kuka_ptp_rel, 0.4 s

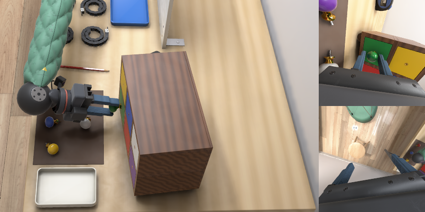R joints 107 27 -85 122 -71 93 -84, 541 47 400, 0 0 -100, 0 100 0, 110. L joints 68 59 -92 101 7 -100 22, 818 556 72, 44 84 -32, 16 27 95, 36. Torso joints 678. Camera 1497 42 1222, -42 43 -80, 61 79 10

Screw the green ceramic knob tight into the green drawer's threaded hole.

L: PTP_REL {A1 -3.66, A2 -0.09, A3 4.81, A4 -0.06, A5 -1.93, A6 -0.34, A7 16.77}
L: GRIP(25.2)
